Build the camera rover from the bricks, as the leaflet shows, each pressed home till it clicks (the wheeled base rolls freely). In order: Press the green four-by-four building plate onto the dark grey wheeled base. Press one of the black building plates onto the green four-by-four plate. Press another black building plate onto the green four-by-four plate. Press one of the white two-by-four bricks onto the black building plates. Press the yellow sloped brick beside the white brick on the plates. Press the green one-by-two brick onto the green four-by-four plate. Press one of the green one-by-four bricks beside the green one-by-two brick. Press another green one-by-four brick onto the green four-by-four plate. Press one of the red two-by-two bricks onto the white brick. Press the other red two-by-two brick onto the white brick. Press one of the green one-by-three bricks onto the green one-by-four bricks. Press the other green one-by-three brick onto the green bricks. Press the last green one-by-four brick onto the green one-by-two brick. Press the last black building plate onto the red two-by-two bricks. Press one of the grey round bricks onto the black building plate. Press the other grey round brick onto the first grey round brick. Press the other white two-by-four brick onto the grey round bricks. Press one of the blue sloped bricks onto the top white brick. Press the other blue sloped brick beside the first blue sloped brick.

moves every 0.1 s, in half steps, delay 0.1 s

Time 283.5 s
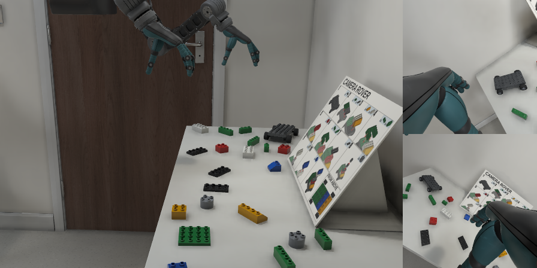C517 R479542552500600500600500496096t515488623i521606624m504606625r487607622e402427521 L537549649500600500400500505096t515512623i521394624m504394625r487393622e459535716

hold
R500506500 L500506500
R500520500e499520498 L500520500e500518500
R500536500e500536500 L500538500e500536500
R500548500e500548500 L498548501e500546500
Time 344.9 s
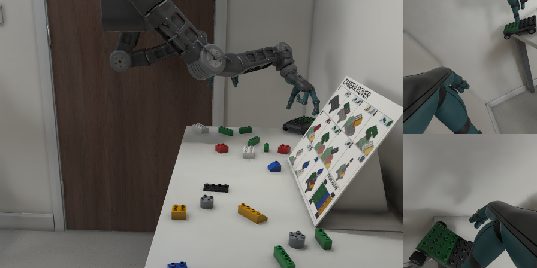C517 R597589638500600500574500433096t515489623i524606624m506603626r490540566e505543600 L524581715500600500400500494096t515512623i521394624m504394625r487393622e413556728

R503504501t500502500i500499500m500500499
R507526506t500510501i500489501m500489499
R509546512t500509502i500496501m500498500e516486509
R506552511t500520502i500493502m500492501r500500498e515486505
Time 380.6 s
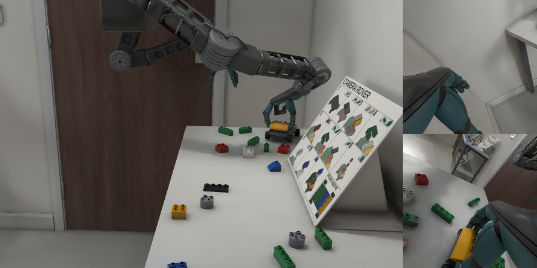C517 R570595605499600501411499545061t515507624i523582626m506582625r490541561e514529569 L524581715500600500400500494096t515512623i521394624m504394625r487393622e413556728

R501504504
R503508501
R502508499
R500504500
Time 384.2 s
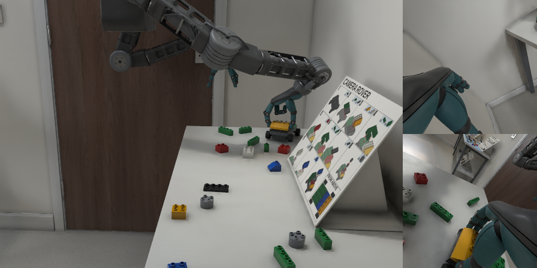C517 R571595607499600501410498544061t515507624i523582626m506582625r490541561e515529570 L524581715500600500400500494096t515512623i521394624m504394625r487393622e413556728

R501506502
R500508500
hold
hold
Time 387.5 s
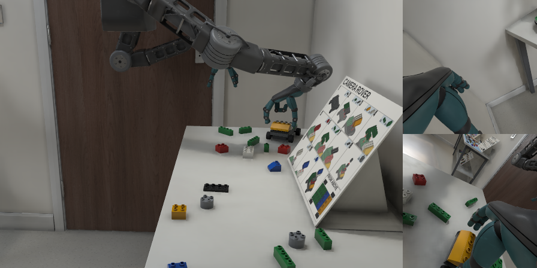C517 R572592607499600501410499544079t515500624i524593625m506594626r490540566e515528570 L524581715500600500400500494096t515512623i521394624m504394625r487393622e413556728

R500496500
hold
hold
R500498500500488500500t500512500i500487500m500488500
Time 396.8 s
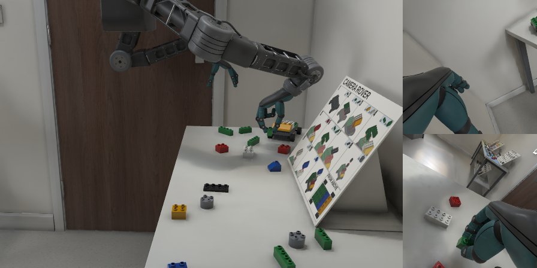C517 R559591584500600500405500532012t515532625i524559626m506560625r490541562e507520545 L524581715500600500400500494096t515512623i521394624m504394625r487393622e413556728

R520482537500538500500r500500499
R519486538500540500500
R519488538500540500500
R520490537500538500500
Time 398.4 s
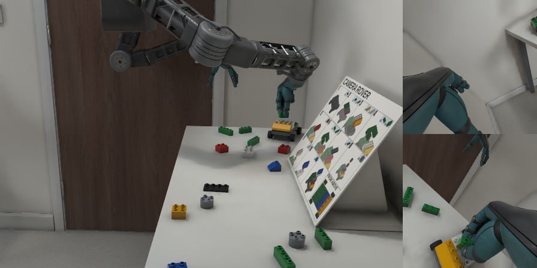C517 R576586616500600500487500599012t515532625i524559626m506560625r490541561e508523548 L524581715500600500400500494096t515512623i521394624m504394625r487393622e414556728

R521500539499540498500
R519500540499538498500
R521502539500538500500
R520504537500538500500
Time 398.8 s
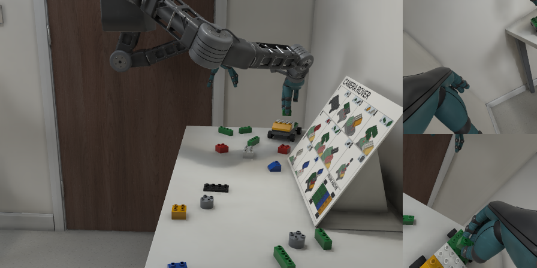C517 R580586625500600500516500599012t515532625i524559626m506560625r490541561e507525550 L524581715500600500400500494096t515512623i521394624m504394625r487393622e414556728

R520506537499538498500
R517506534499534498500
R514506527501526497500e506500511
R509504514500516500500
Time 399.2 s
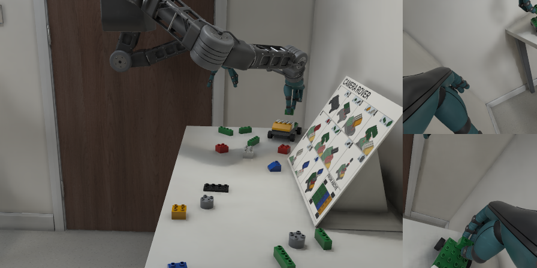C517 R584587632500600500540500591012t515532625i524559626m506560625r490541561e508527553 L524581715500600500400500494096t515512623i521394624m504394625r487393622e414556728

hold
R500500500500502500500
hold
hold
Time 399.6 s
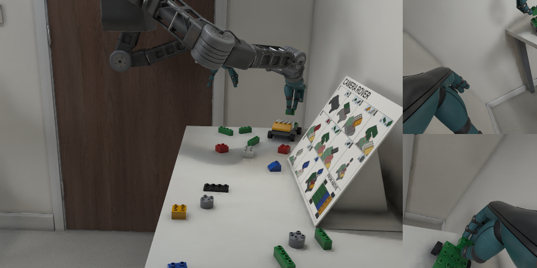C517 R585587633500600500545500589012t515532625i524559626m506560625r490541561e509526554 L524581715500600500400500494096t515512623i521394624m504394625r487393622e413556728

R500512500
R500532500502502499500
R498538501503504501500t502506498i499496499
R498524501
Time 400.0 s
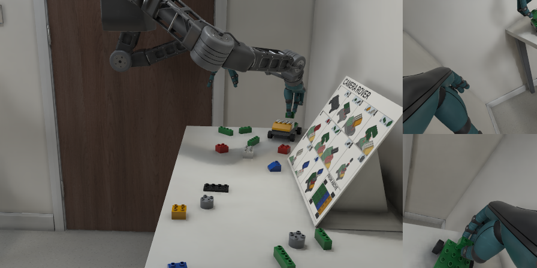C517 R585591633500600501546500589012t515532625i524559626m506560625r490541561e508527554 L524581715500600500400500494096t515512623i521394624m504394625r487393622e413556728

R500512500
R502510499
R500508500
hold
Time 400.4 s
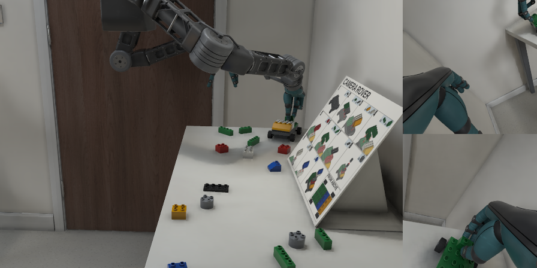C517 R585594633499600501547499588012t516532624i524559626m506559625r490541561e508529555 L524581715500600500400500494096t515512623i521394624m504394625r487393622e413556728

hold
R497504499
R497508499t501511497i499494498m500496499
R496514500t502517495i498491497m500493498r500501499
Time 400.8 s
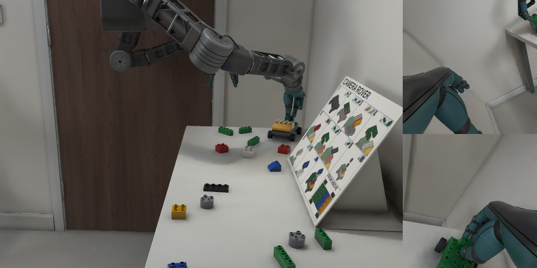C517 R585594633500600501547499588012t516532624i524559626m506559625r490541561e508529555 L524581715500600500400500494096t515512623i521394624m504394625r487393622e413556728

R495518498t502521493i498490496m500492497r500501498
R492520496r500501497
hold
Rr500501498
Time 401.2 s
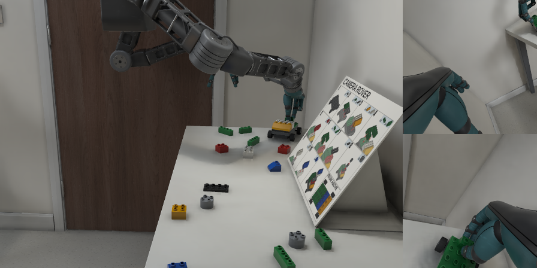C517 R585596633500600502547499588010t515533624i523558625m507559625r490542558e507529556 L525581715500600500400500494096t515512623i521394624m504394625r487393622e413556728

R496510500
R497506499
R498504501
R498502501r499500499
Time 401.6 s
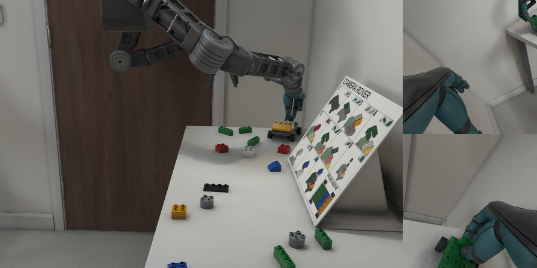C517 R585595633500600501547499588010t515533624i524558625m507559625r490543557e508529556 L524581715500600500400500494096t515512623i521394624m504394625r487393622e413556728

hold
hold
R498502494
R495500487
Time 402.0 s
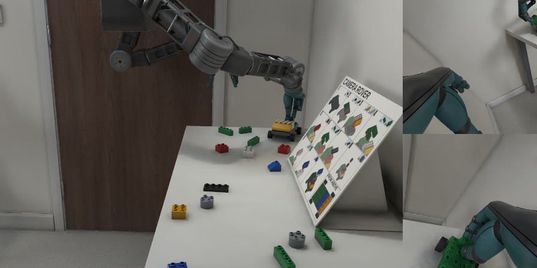C517 R585595633500600501547499588011t515533624i524558625m507559625r489543556e508529556 L524581715500600500400500494096t515512623i521394624m504394625r487393622e413556728

R490500480
R488500474
R488500474
R490500478
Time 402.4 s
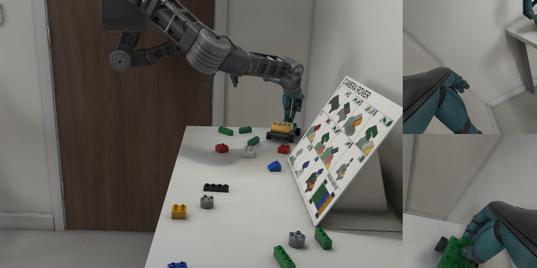C517 R583595629500600501547499588011t515533624i524558625m507559625r489543556e506529553 L524581715500600500400500494096t515512623i521394624m504394625r487393622e413556728

R492500486m499491496
R496502491
hold
hold
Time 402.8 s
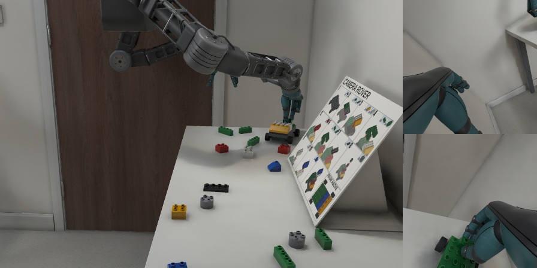C517 R582595626500600501547499588011t515533624i524558625m507559625r489543556e504529550 L524581715500600500400500494096t515512623i521394624m504394625r487393622e413556728

hold
Rt501510497i499495498m499495498
Rt499500500i500499500m500499500
R500500500t500498500i500502500m500502500
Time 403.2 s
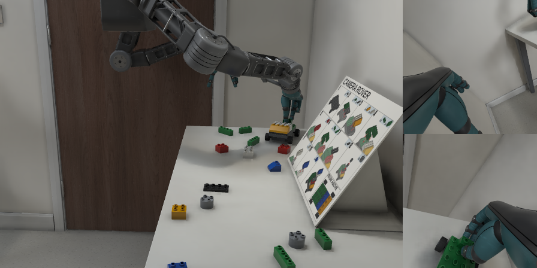C517 R582595626499600501547499588011t515533624i524559625m507559626r489543556e504529550 L524581715500600500400500494096t515512623i521394624m504394625r487393622e413556728

Rt500496500i500504500m500504500
Rt500492500i500511500m500511500r500499502
Rt500492500r500499505
Rt500496500i500506500m500506500r501499505
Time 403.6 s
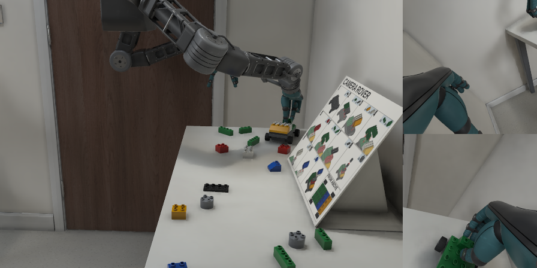C517 R582595626499600501547499588025t515526624i524566626m507567626r489542557e504529550 L524581715500600500400500494096t515512623i521394624m504394625r487393622e413556728

Rm500501500r501499506
Rr500499505
Rr500499504
hold
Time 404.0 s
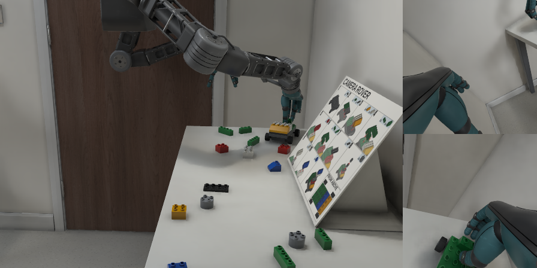C517 R582595626499600501547499588031t515524624i524570625m507570626r490541564e504529550 L524581715500600500400500494096t515512623i521394624m504394625r487393622e413556728

hold
R500496500
R500488500
R498474501
R494456500
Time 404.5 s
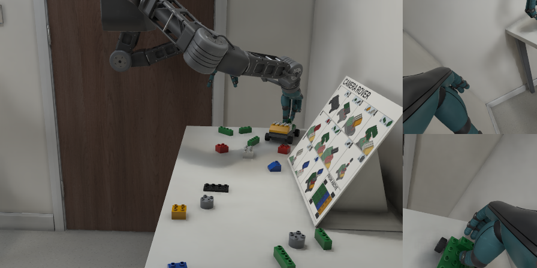C517 R582594626499600501547499588031t515524624i524570625m507570626r490540566e504528549 L524581715500600500400500494096t515512623i521394624m504394625r487393622e413556728

R469456497500506500500
R427472493500514500500
R393492493500518500500
R382502493500518500500e438488438
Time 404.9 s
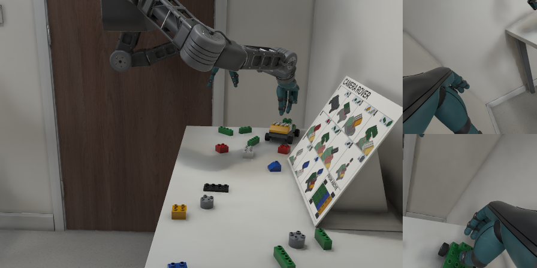C517 R575587626500600501551499586031t515524624i524570625m507570626r490540566e500526542 L525581715500600500400500494096t515512623i521394624m504394625r487393622e413556728

R385506494500520500500
R386508494498520501500
R386516494498520501500
R389528495500518500500
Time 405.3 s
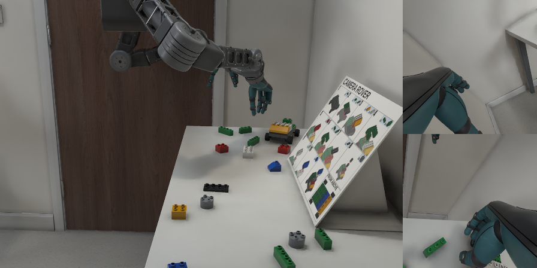C517 R550588624501600500562499578031t515524624i524570625m507570626r490540566e487524531 L524581715500600500400500494096t515512623i521394624m504394625r487393622e413556728

R402532496501516502500
R424526497501512502500
R454516496500508500500
R480508499
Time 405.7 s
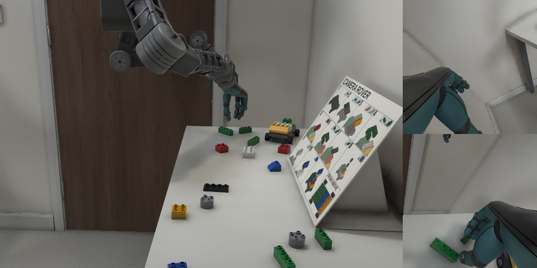C517 R530593623500600500571500571031t515524624i524570625m507570626r490540566e474525526 L524581715500600500400500494096t515512623i521394624m504394625r487393622e413556728

hold
hold
hold
R495520508500506500500
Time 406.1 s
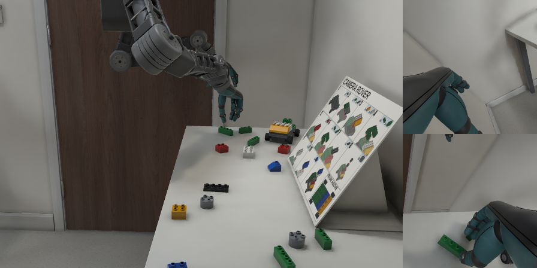C517 R528594623500600500572500569031t515524624i524570625m507570626r490540566e473526525 L524581715500600500400500494096t515512623i521394624m504394625r487393622e413556728

R489540517500510500500
R489546517498508501500
R496538508
R501528497
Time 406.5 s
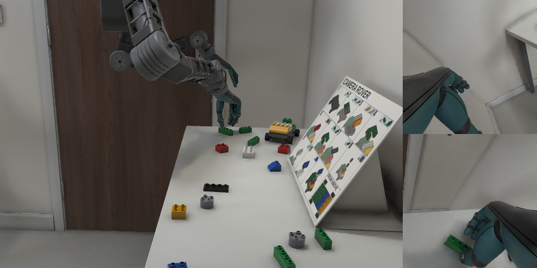C517 R526601625500600500575500566031t515524624i524570625m507570626r490540566e471531529 L524581715500600500400500494096t515512623i521394624m504394625r487393622e413556728

R501518497
R498510501
hold
hold
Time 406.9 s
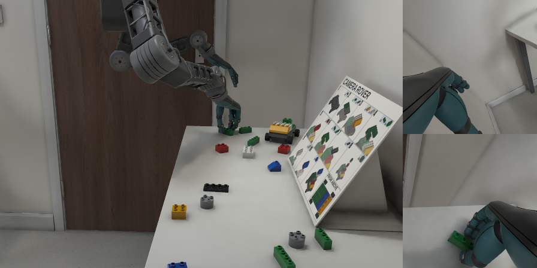C517 R526605625500600500575500566031t515524624i524570625m507570626r490540566e471533530 L524581715500600500400500494096t515512623i521394624m504394625r487393622e413556728

hold
Rt500505500i500495500m500494500
hold
Rt500505500i500495500m500494500
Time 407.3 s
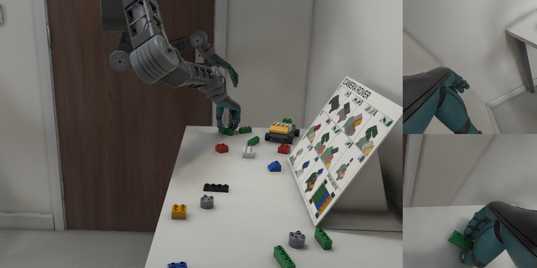C517 R526605625500600500575500566029t515525624i524569625m507568626r490540566e470533530 L524581715500600500400500494096t515512623i521394624m504394625r487393622e413556728

Rt500505500i500494500m500494500
Ri500495500m500494500
Rt500504500i500494500m500494500
Rt499500500i500494500
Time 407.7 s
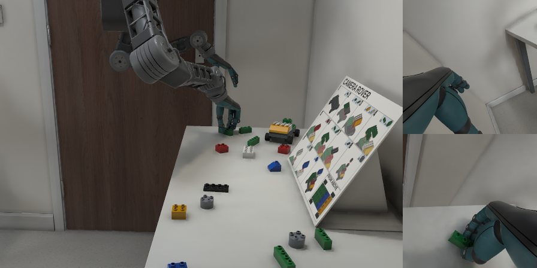C517 R526605625500600500575500566015t515531625i524561626m507560626r490540566e470533530 L524581715500600500400500494096t515512623i521394624m504394625r487393622e413556728

Rt500502500i500499500m499498499
Rt500506498i499499499m499497498r500500499
Rr500500497
Rt501508498i500497499m500496499
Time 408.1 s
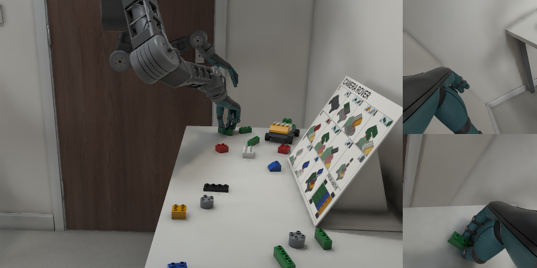C517 R526605625500600500575500566013t515531625i524559626m506558626r490540566e471533530 L524581715500600500400500494096t515512623i521394624m504394625r487393622e413556728

R500498500i500496499r500500497
R500486500
R502464499
R516444498502508499500
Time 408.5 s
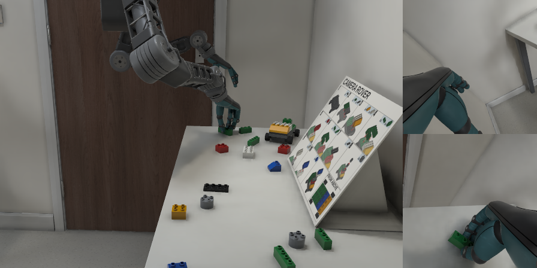C517 R526604625500600499575500566012t515532625i524559626m506558626r490540562e471532530 L524581715500600500400500494096t515512623i521394624m504394625r487393622e413556728

R538434494500520500500t500506499r500501499e518488496
R555440494500530500500e524500506
R564454493500536500500
R566470492500538500500
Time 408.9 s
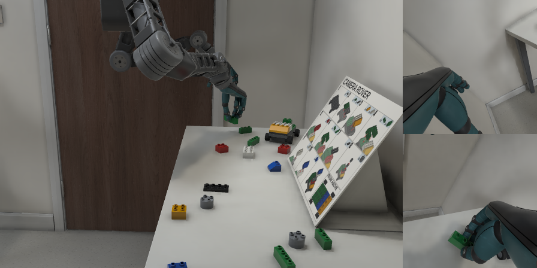C517 R533592624500600500583500556012t515531625i524559626m506558626r490541561e474530529 L524581715500600500400500494096t515512623i521394624m504394625r487393622e413556728

R567478490500538500500
R567482490500538500500
R567486492497538499500
R566492492497538499500
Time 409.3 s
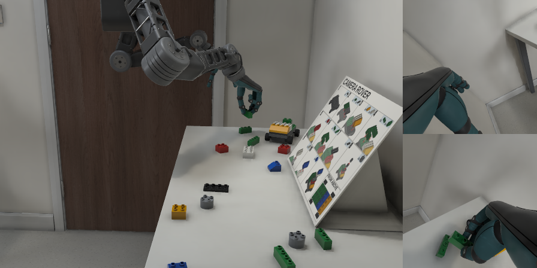C517 R546586622500600501595500531012t515531625i524559626m506558626r490541561e478535535 L524581715500600500400500494096t515512623i521394624m504394625r487393622e414556728

R566496492499538498500
R565498491500538500500e531520544
R567498490499538498500e535516547
R567500492497538499500e535516549
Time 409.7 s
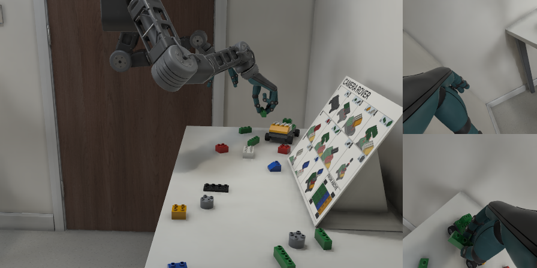C517 R560585621500600500600500504012t515531625i524559626m506558626r490541561e484540544 L524581715500600500400500494096t515512623i521394624m504394625r487393622e414556728

R566502492497538499500
R566502492500538500500
R565502491500538500500
R559504491499534498500
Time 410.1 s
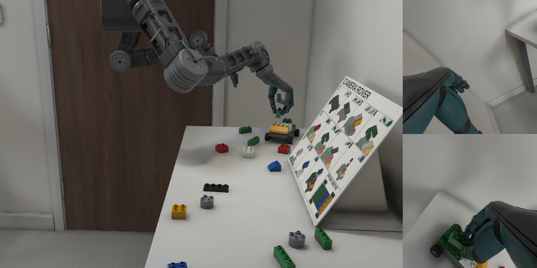C517 R574585619500600500597501476012t515531625i524559626m506558626r490541561e491543555 L524581715500600500400500494096t515512623i521394624m504394625r487393622e414556728

R545506496499526498500
R528506496499516498500
R512504498
hold
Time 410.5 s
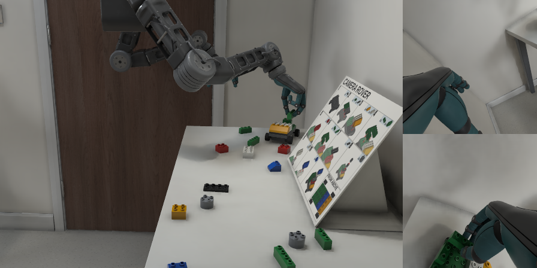C517 R584586618500600501590500457012t515531625i524559626m506558626r490541561e496544563 L524581715500600500400500494096t515512623i521394624m504394625r487393622e414556728

hold
hold
hold
R504508499497496503500
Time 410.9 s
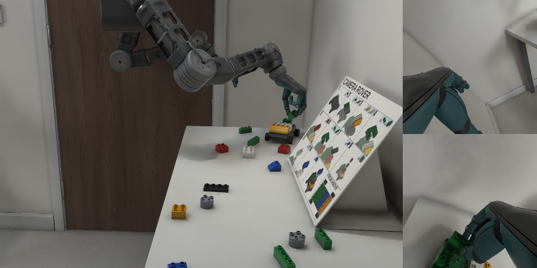C517 R584587617500600500590500457012t515531625i524559626m506558626r490541561e496544563 L524581715500600500400500494096t515512623i521394624m504394625r487393622e414556728

R507516497496492506500
R506524500
R500528500
R496526500
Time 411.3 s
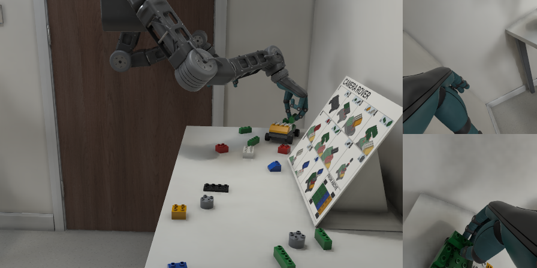C517 R585590617498600498592501460012t515531625i524559626m506558626r490541561e497544564 L524581715500600500400500494096t515512623i521394624m504394625r487393622e414556728

R495518498
R497512499
R500508500
R500504500
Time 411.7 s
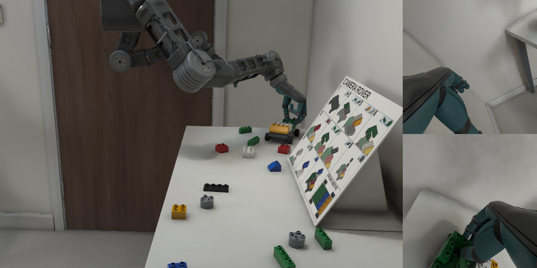C517 R585594617498600498592501460012t515531625i524559626m506558626r490541561e496545564 L524581715500600500400500494096t515512623i521394624m504394625r487393622e414556728

R500502500
hold
hold
R496508500t501510497m500496498
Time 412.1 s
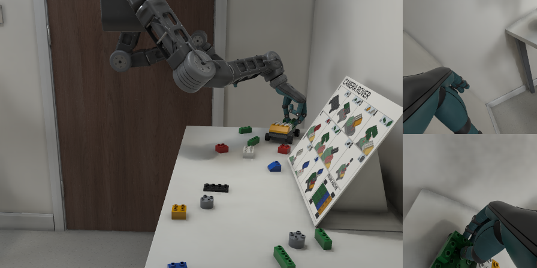C517 R585594617498600498592501460012t515531625i524559626m506558626r490541561e496545565 L524581715500600500400500494096t515512623i521394624m504394625r487393622e414556728

R494516500t501515495i499494498m500493496e498498494
R493522498t502521493i498491497m499490495r500501498
R492526496t502521493i498490497r500501497
R491522499
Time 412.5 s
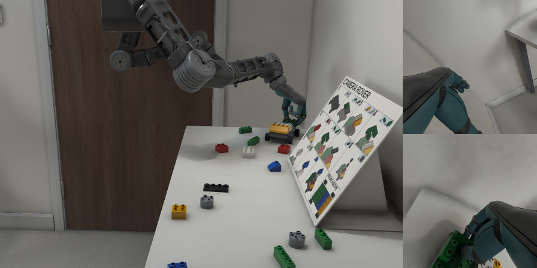C517 R584596617499600499592501460010t515533624i524558625m506557625r490542560e496545564 L525581715500600500400500494096t515512623i521394624m504394625r487393622e413556728

Rr500501497
R493516498
R496510500
R498506501
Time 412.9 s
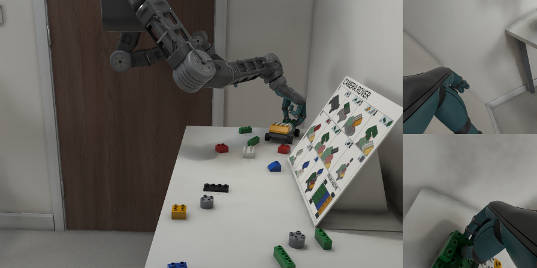C517 R584596617499600499592501460010t515533624i524558626m506557625r490543556e495545564 L525581715500600500400500494096t515512623i521394624m504394625r487393622e413556728

R500504500
hold
hold
R500504500t501510497i499495498m500495498
